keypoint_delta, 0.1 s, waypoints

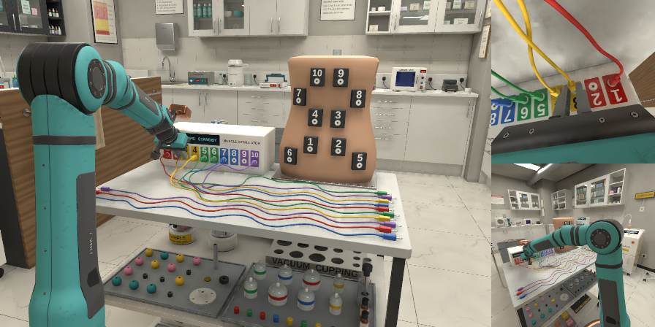R -236 350 1342, 22 71 67, -95 0 31, 12. Camera 411, 0 27 96, 100 0 0

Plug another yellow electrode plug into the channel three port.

R503499511489499503512499496
